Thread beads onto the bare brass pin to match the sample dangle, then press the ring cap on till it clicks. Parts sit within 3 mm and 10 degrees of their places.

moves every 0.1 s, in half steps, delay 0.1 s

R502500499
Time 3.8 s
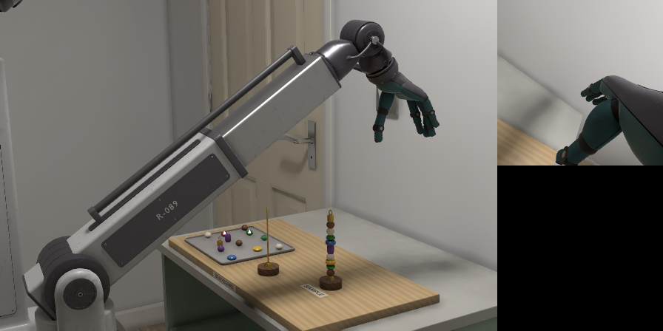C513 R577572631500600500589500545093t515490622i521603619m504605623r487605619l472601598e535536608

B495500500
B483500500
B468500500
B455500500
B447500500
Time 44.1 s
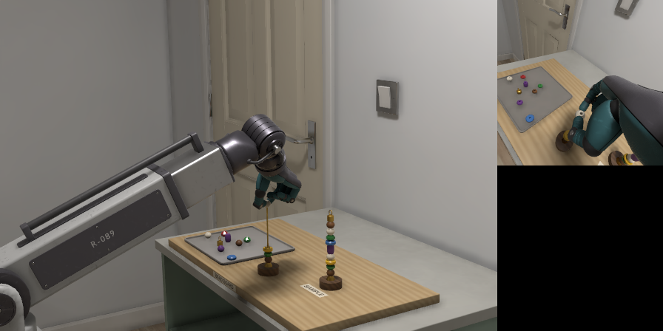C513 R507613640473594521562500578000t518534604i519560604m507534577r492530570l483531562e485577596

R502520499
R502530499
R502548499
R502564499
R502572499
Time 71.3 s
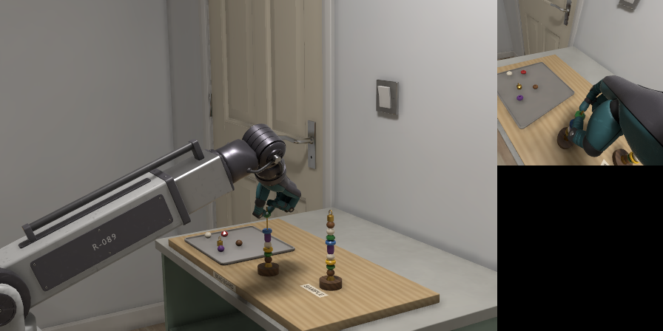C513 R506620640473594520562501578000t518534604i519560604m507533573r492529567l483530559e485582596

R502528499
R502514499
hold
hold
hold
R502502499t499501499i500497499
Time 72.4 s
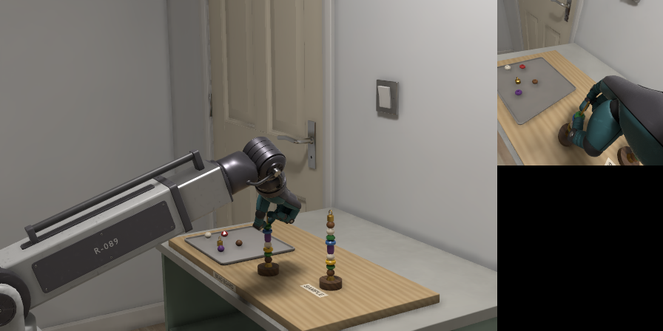C513 R506623640473594520562501578000t518533604i519561605m507533573r492529568l483530559e484585596

R500450504501502502500t500493501i499507501m500502505l499501505
R495436510501506502500t500494500i499507501m499502509r499500503
R477450535500516500500m499501506r499501503l500500505
R461476562500528500500m500501503r499501503l501500505
R452498577502536499500m500501503r500501503l501501505
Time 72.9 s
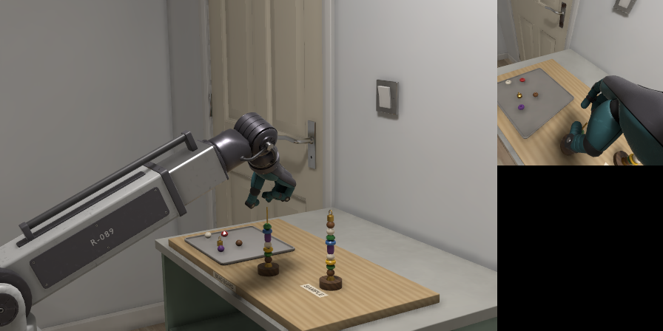C513 R502612648475594523571501571011t518526604i518569606m506535582r492529573l482531566e478576602

R450508578502538499500m500501503r500501503l500501502
R450516578502538499500r500501502l500501502
R452522577500538500500m500501502r500501502l500501502
R452526577500538500500m500500502l500501502
R452528575502536499500m500500502l500501502
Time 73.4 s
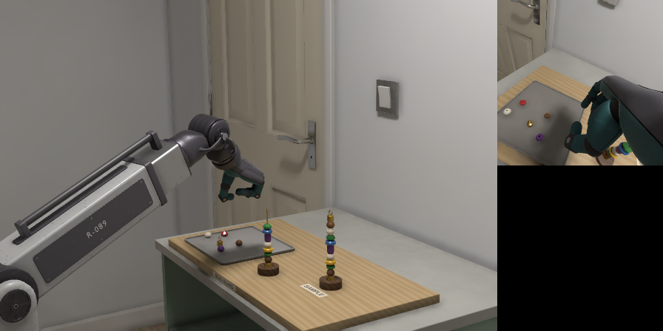C513 R489616668485594530591501543012t518526604i518569606m506536585r492531578l482532569e457579621

R454532574502536499500
R454536574503538501500
R455542571501538502500
R455546568500536500500
R459550566500536500500
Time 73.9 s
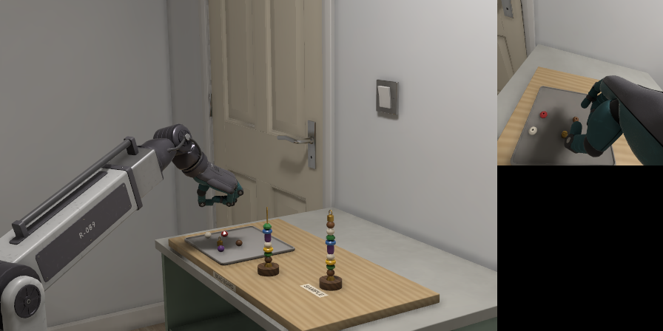C513 R477626688496594534599500510012t518526604i518569606m506536586r492531578l482533570e440588643

R462554564502538499500
R465560557500536500500
R470562550500532500500
R480552532501520502500
R491538515
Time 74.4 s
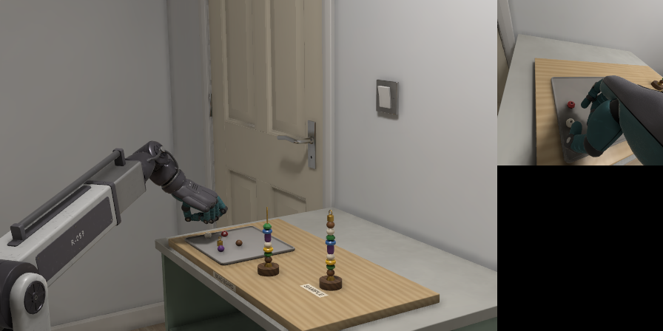C513 R469641702507594534598499482012t518526604i518569606m506536586r492531578l482533570e429600663

R499520506
R501506502500500500500
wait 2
R503500498
hold
R503500498
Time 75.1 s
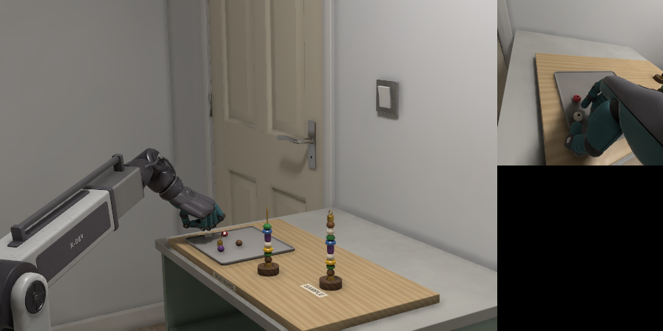C513 R468644702507594534598500481012t518526604i518569606m506536586r492531578l482533570e428602664

R503500498
hold
R503500498
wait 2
R510512501498488501500t499504500i500496499
R516524499498478501500t500505500i501495499
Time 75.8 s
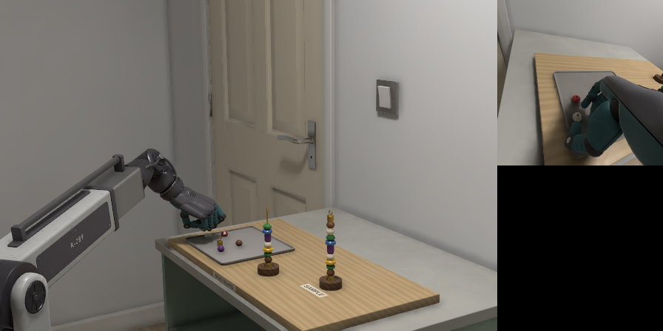C513 R469645702506594534599500484011t518526604i518568605m506536586r492531578l482533570e430602663

R515528498i501495499
R508522497500494500500t500503500i500495500
R503514501i500495500
Rt500502500i501495499
Rt500503500i501495499
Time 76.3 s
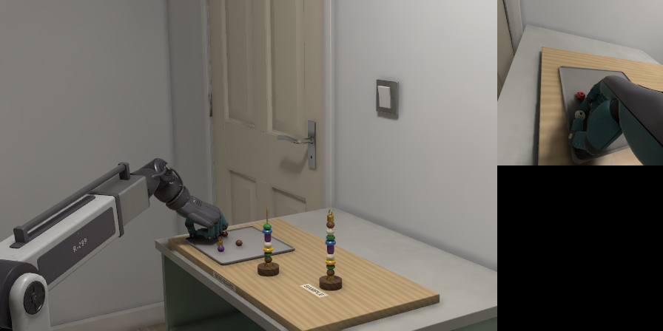C513 R470649702503594534600500491001t517532604i519560605m506536586r492531578l482533570e432606661

Rt500504500i501495499
Rt500501499i500498499m500500499r500500499l501500500
Rt500501498i500498498m500499496r500499496l501499497
Rt501503498i501496497m500498496l501499496
Rm500498496r500499496
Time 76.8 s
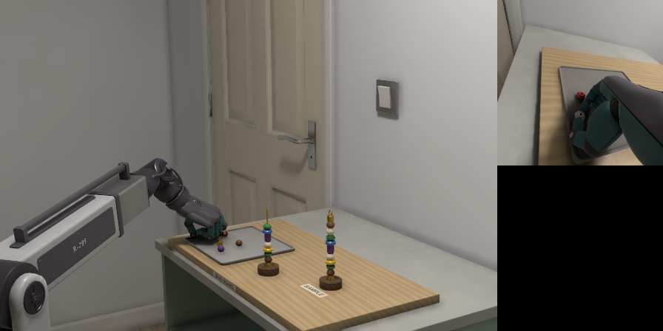C513 R470649702503594534600500491000t518533604i519559604m506535583r492530575l482532568e432606661

Rm500498496r500499496l501499496
hold
Ri500496498m500499497r500499496l501500497
hold
hold
Rm500500498r500500498
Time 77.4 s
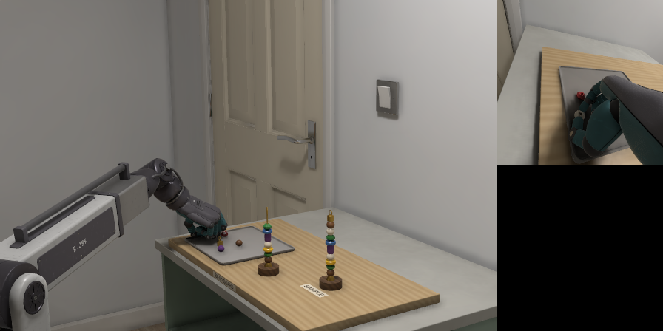C513 R470649702503594534600500491000t518534604i519559604m507533578r492529571l483531562e432606661

hold
hold
R502498499
R502496499
R502494499
R503492501
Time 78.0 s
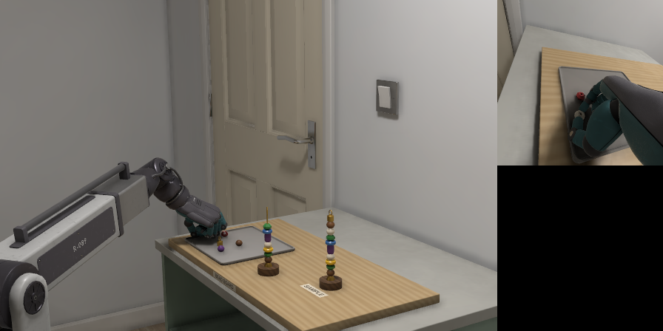C513 R470649702503594534600500491000t518534605i519559604m507533577r492529570l483531562e432606661

R503480498
R506466494
R511444484501494502500
R519426474500486500500
R528422459500474500500
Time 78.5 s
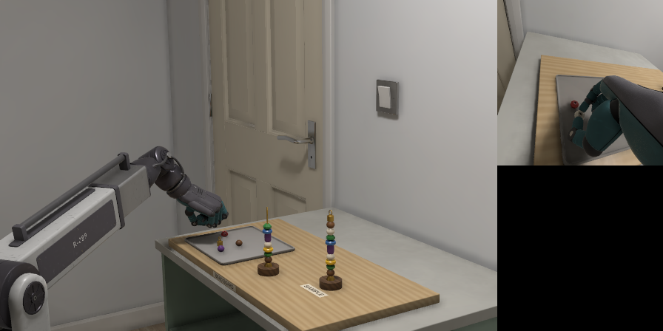C513 R472637699501594534600500496000t518534605i519559604m507533577r492529570l483531562e434596657

R535426447500466500500
R541434437501464502500t499503498
R545440432500464500500
R546448426500464500500
R547454424500464500500
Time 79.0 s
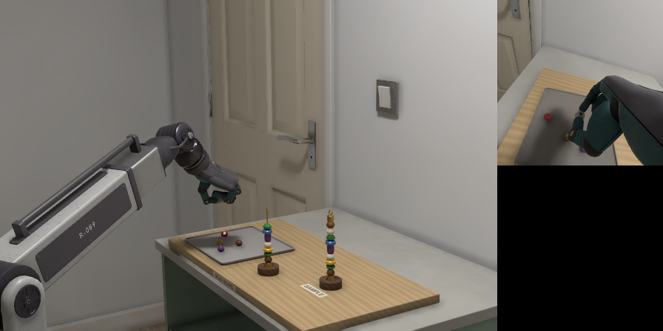C513 R482621683490594532596500528000t517534605i519559604m507533577r492529570l483531562e448583636

R550460422501464502500
R552466420501462502500
R552470418500462500500
R554474417500464500500
R554480417500464500500
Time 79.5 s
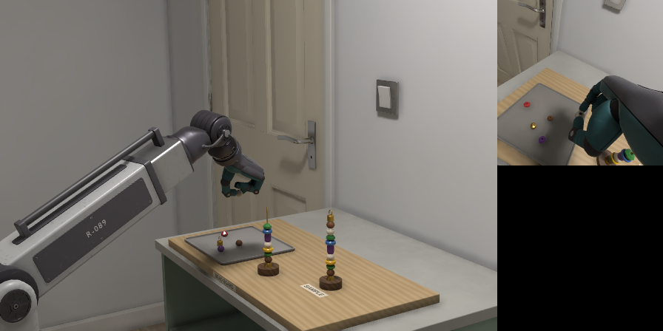C513 R494612662480594528582500558000t517534605i519559604m507533577r492529570l483531562e466576614

R554488417500464500500
R552494418500466500500
R548500425500468500500
R538504443498480501500
R526506462
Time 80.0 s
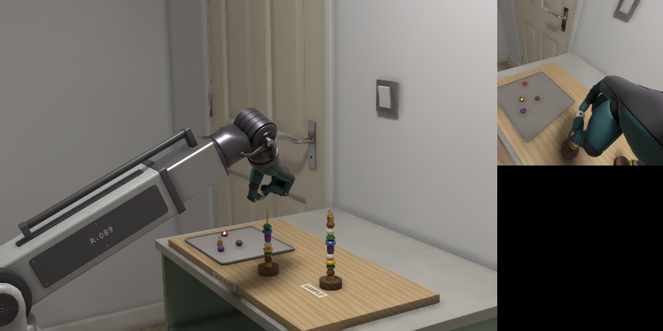C513 R506610643473594522562500578000t517534605i519559604m507533577r492529570l483531562e484574597

R513506480
hold
hold
hold
R501502502
R501506502
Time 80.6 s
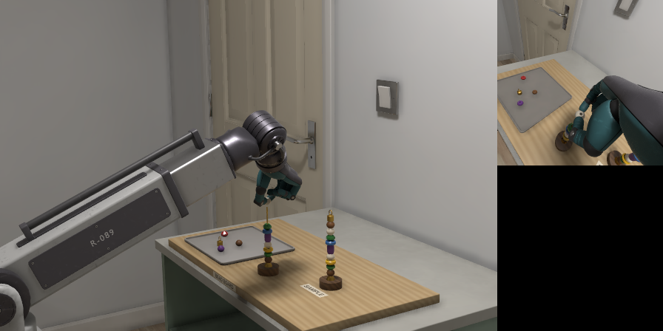C513 R507611640473594521562501578000t517534605i519559604m507533577r492529570l483531562e485575596

R501508502
R500510500
R502510499
R502514499
R502522499
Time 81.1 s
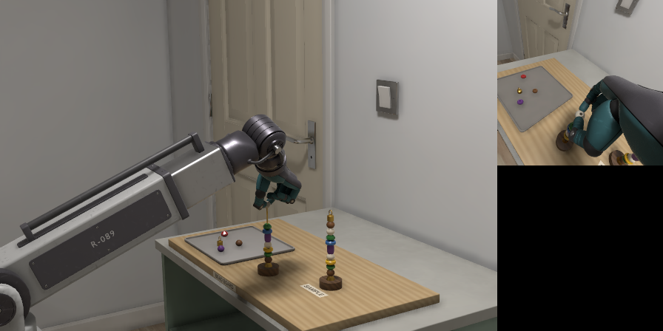C513 R507614640473594521562501578000t517534605i519559604m507533577r492529570l483531562e485577596

R502532499
R502536499
R502532499
R503520501
hold
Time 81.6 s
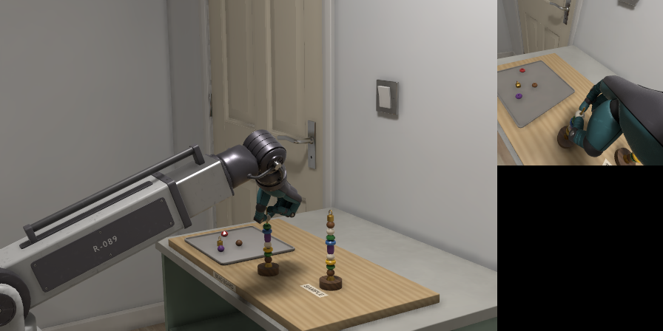C513 R507621640473594521562501578000t517534605i519559604m507533577r492529570l483531562e485583596

hold
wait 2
Rt500501498i500498499
R502502499t500500499i500499500r500500499
Rt500499500i500501500r500500499
R503498501r499500500
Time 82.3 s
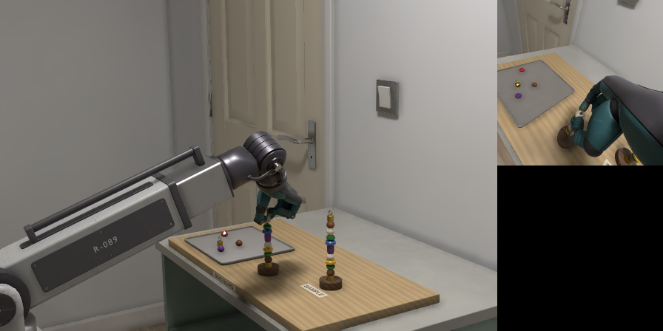C513 R507621640473594521562501578000t517534604i519560605m507533577r492529570l483531562e485584596

R503486501t500499500r499500500
R501474502t500498500i500501500r501500500
R496456512t500495500i499504500r501500500
R489448528t500492501i499508501m500501503r500501503l500500502
R477468557500502500500t500494500i499508501m500502505l499501504
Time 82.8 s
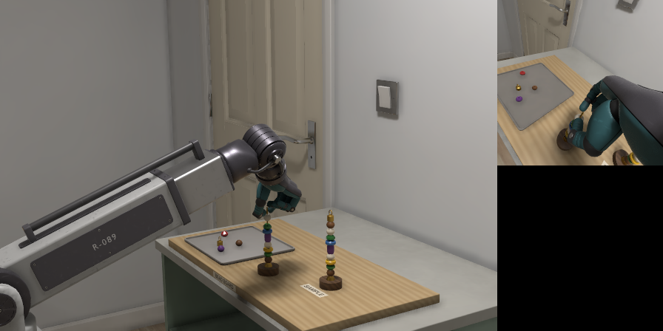C513 R506615642473594521562501578003t517530605i518563605m507533577r493529571l483531562e484577598

R467500580500506500500t500498499m500503505r499501503l499501504
R462526590500516500500i500501500m500501503r499501503l499501504
R462538590503526501500m500501503r499501503
R463550584503532501500r500501503
R465558581502534499500m500501503l501500502
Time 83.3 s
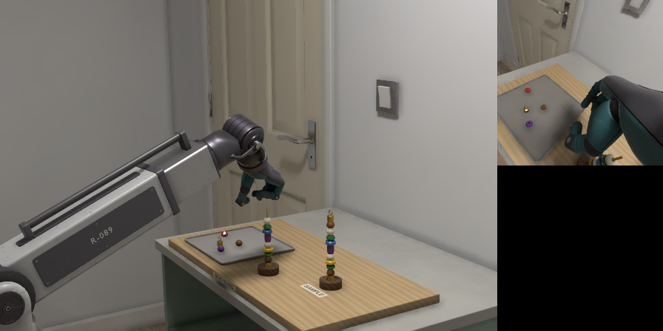C513 R497618663476594524572501569011t518526604i518569606m507536583r491531576l481532568e472582617

R467566575502534499500l501500503
R470572568502534499500
R476576555502532499500m500500502
R481576545502528499500
R489562528500520500500
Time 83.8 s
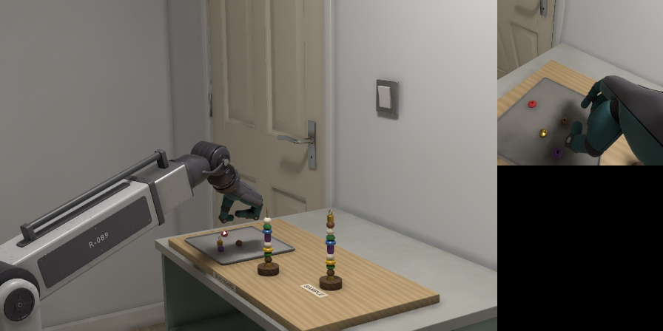C513 R489636681484594531589500545011t518526604i518569606m507536586r492532578l482532570e458597633

R494542513
R499522503
hold
hold
hold
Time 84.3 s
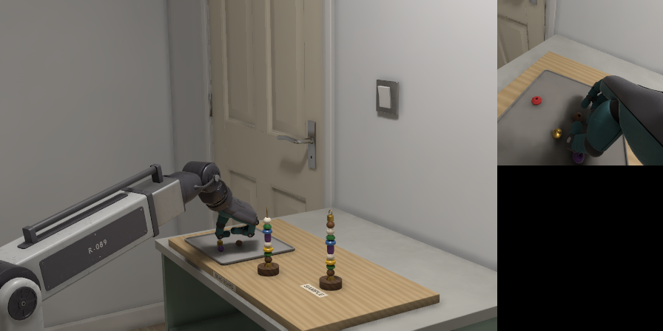C513 R488644684486594532592500539011t518526604i518569606m507536587r492532578l482532570e456602635

R508512502t500503500i500496499
R515526505t500505500i500495499
R512530504i501495499
R507522500t500503500i501495499
R503512498501500497500t500502500i501495499
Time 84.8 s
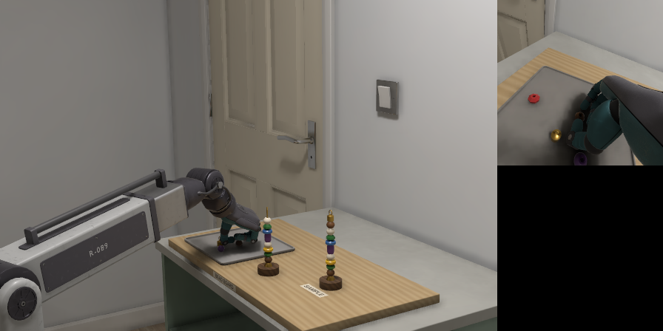C513 R490649685486594532592500539004t518531604i518563605m507536587r492532578l482532570e457606636

R502506499t500502500i500496499
Rt500503500i500496499
R502500499t500503500i500496499
Rt500500499i500499499m500500499
Rt500501498i500498499m500499496r500499496l501500497
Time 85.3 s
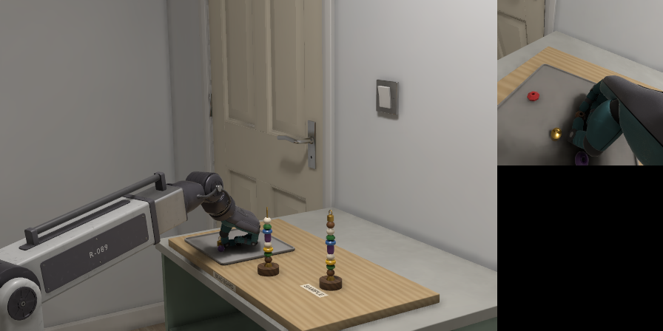C513 R490649685487594532592499539000t517533604i519559604m507536587r492532578l482532570e457607636

Rt500503498i500497499m500498496l501499496
Rm500498496r500499496
Rm500498496r500499496l501499497
Rm500499496r500499496l501500497
Rm500499496r500499496
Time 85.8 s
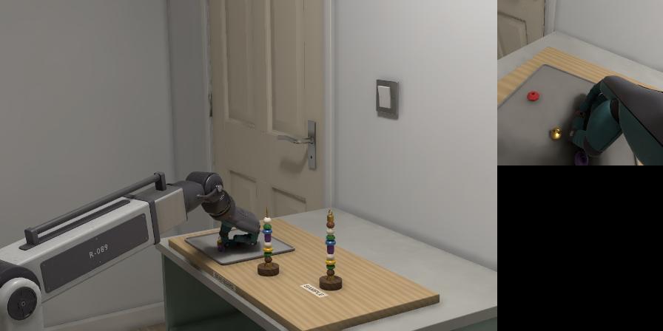C513 R490649685487594532592499539000t518534604i519559604m507534580r492530573l483531565e457607636

R502498499
R502496499m500500498r500500497l501500499
R502496499
R502492499
R503480498
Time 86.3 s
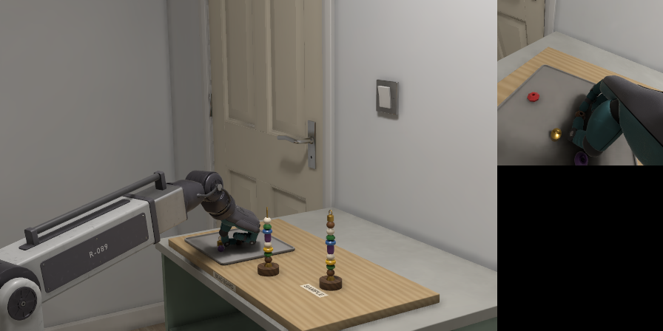C513 R490648685487594532592499539000t518534604i519559604m507533577r492530570l483531562e457606636

R504466495
R505444490501494502500
R509424480501488502500
R517414466500482500500
R522416453498478501500
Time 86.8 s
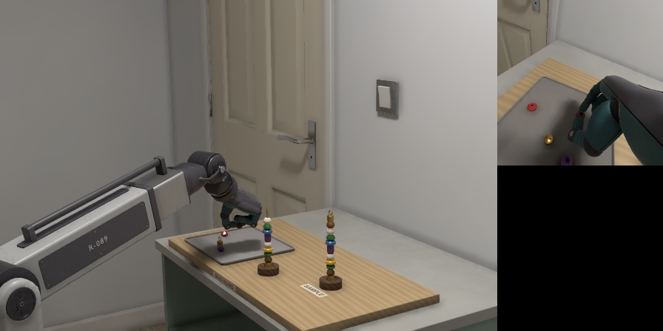C513 R492633681485594531589499546000t518534604i519559604m507533577r492530570l483531562e460593631

R525422442498476501500
R529428433501476502500
R530438424501474502500
R535448419498474501500
R536458414498476501500
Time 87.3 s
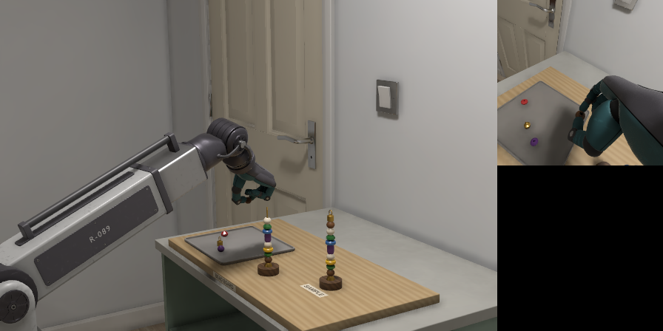C513 R498615663478594526576500565000t518534604i519559604m507533577r492530570l483531562e472578615

R536466411501476502500
R535480412501476502500
R535490419498480501500
R528502440498488501500
R518508461498494501500
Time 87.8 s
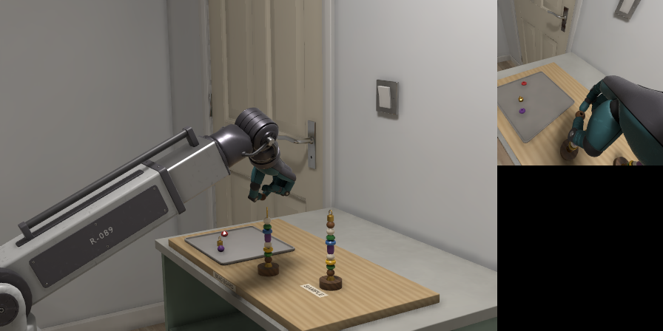C513 R506610643474594522563500577000t518534604i519559604m507533577r492530570l483531562e484574598

R509506480
hold
hold
hold
R503502501
R503504501
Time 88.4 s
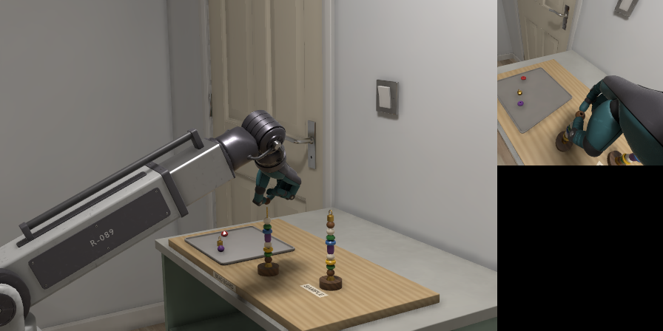C513 R507611640473594521563501578000t518534604i519559604m507533577r492530570l483531562e485575596

R502508499
R502508499
R502510499
R503512501
R502512499
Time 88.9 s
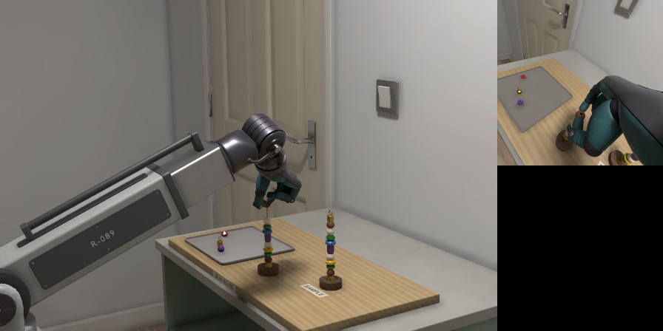C513 R507613640473594521563501578000t518534604i519559604m507533577r492530570l483531562e485577596

R502512499
R502512499
R502512499
R500512500
R502512499
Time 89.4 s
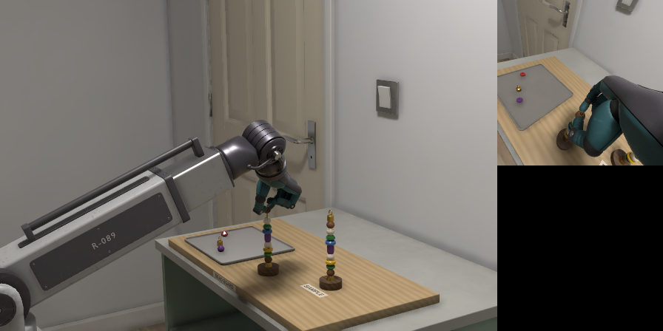C513 R507616640473594521563501578000t518534604i519559604m507533577r492530570l483531562e485579596

R502510499
hold
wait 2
R503502501t499501499i500499499r500500499
Rt500499500i500501500r500500501l500500501
R502502499r499500500l499500500
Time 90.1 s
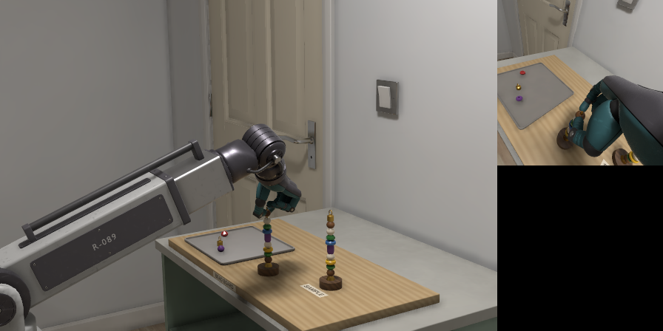C513 R507618640473594521563501578000t518534604i519560604m507533577r492530570l483531562e485581596

Rt500499500r500500499l500500499
Rt500499500i500501500r500500499l501500500
Rt500498500i499502501l501500500
Rt500494500i499506501m500500502r500500501l500500502
Rt500495501i499506501m500501503r500501503
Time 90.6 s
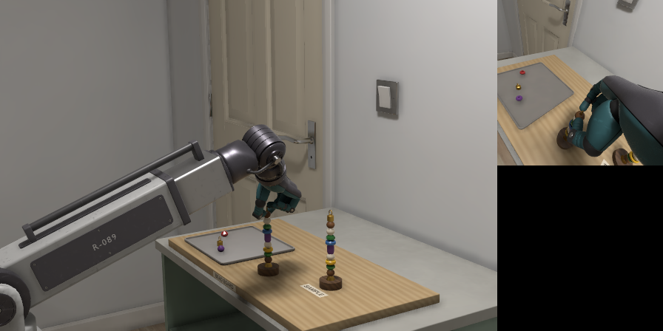C513 R507618640473594521563501578001t518531604i518562605m507533577r492530570l483531562e485581596

Rt500498500m500502505r499500505l500500502
Rm499502504r499500505l500501502
Rr499501505l500502507
R502498499m500501503
R502488499
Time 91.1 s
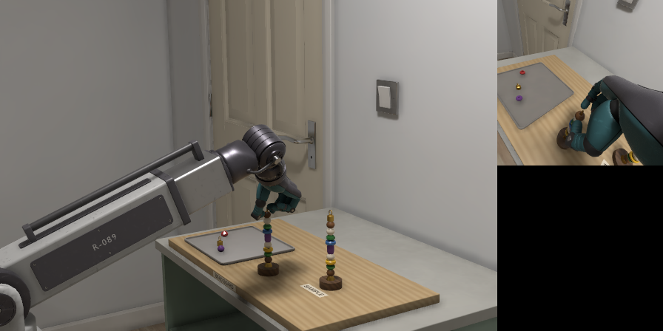C513 R507618640473594521563501578008t518528604i518567606m506535583r491531577l482532568e485581596

R500478500m500501502
R490472518m500501502
R474472542
R459486563
R449506577m500500501
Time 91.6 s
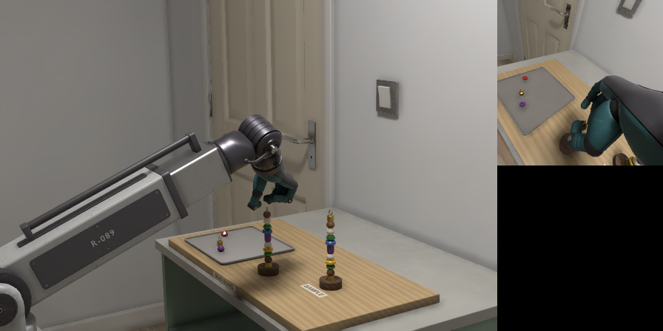C513 R503612646473594521563501578009t518528604i518567606m507537586r491531579l482532570e481576602

R445524582
R445534582
R448544580503502501500
R449550577
R451558573
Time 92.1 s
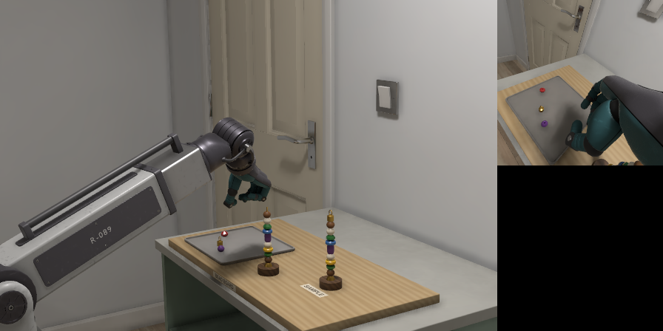C513 R489620667473594521563501578009t518528604i518567606m507537587r491531579l482532570e468584619

R455566568
R462572559
R469574548502502499500
R480564532
R489548516
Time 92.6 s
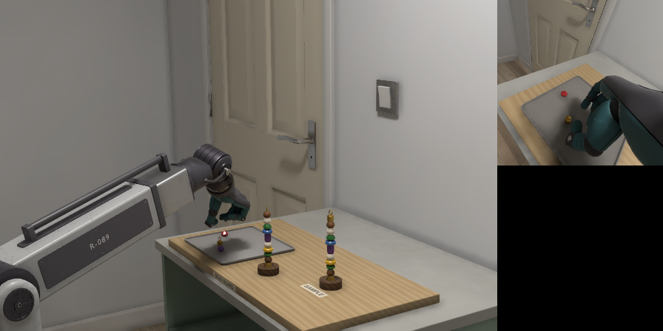C513 R478638683473594522564500577009t518528604i518567606m507536587r491531579l482532570e460598631

R498526504
R500510500
hold
hold
R509512506498496501500t500501500i500499500
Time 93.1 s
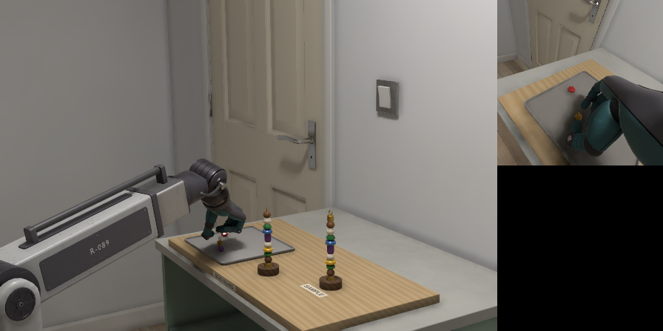C513 R477643685474594522564500577009t518528604i518567606m507536587r491531579l482532570e459601631

R514524510498492501500t500504500i501496499
R513528509t500505500i501495499
R507522503i501495499
R502512499i501495499
R502506499t500502499i501495499
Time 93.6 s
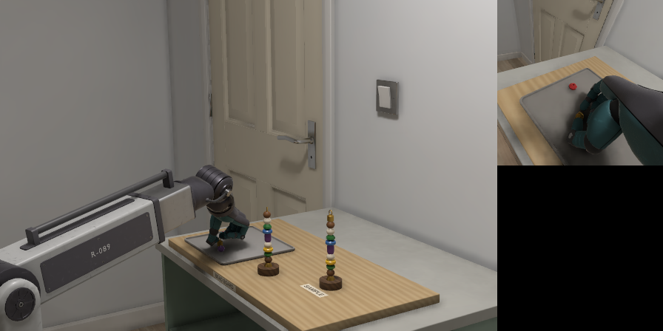C513 R478648686472594520561501579001t518533604i519562604m507536587r491531579l482532570e462606633

Ri500495499
Rt500503500i500496499
Rt500499500i500499500
Rt500502499i500498499m500499498r500499498l500500499
Rt500502498m500498496r500499496l501499496
Rt500504498i501497498m500498496
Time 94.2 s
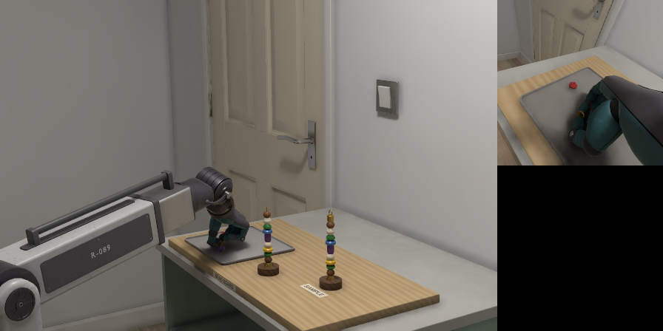C513 R478648686473594521561500579000t518534604i519557603m507536586r491531578l482532569e462606633

Rt500503498m500498496r500499496l501499496
Rt500502499i501497499m500498496r500499496l501500497
R502500499m500499496r500499496
Rr500500496
R502498499i500496498
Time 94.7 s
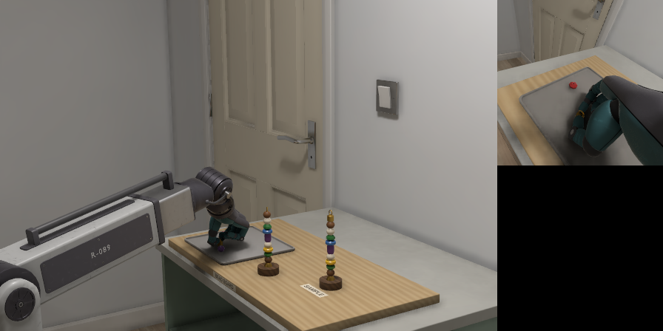C513 R478648686473594521561500579000t518536604i520558604m507533579r491530572l483531563e462606633

R502496499
R502492499
R503478498
R504462495
R510438486
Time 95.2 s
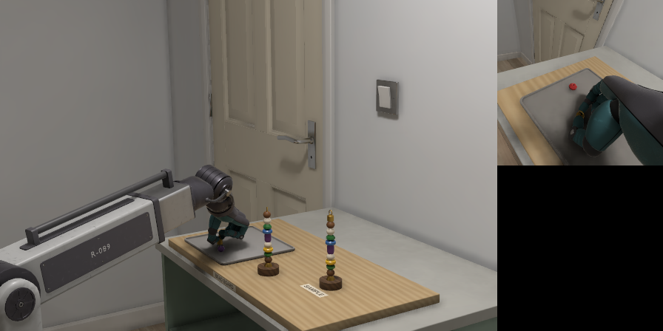C513 R478645686473594521561501579000t518536605i519558604m507533578r491530571l483531563e462602633

R517420475
R525410461
R532414449
R541422437
R546432431
